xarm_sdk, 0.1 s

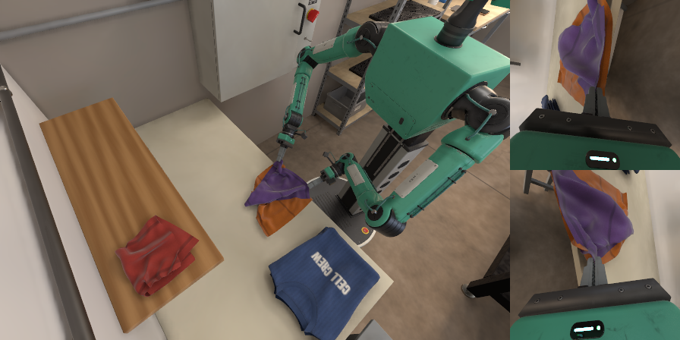R 453 -175 836, 56 55 -62, 65 17 74, 3. L 367 4 802, 86 -1 -50, -50 -17 -85, 2. Base. Camera 905 441 1776, -27 -52 -81, -92 40 5
right.set_servo_cartesian([453.1, -175.3, 836.0, 129.8, -14.8, 122.2])
right.set_gripper_position(20)
left.set_servo_cartesian([367.1, 3.8, 801.7, -120.6, -8.9, -85.4])
left.set_gripper_position(14)
base.move(0.0, 0.0, 0.0)

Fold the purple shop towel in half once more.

right.set_servo_cartesian([452.6, -175.2, 835.5, 129.8, -14.8, 122.2])
right.set_gripper_position(4)
left.set_servo_cartesian([364.6, 3.4, 801.8, -120.4, -8.8, -85.4])
left.set_gripper_position(0)
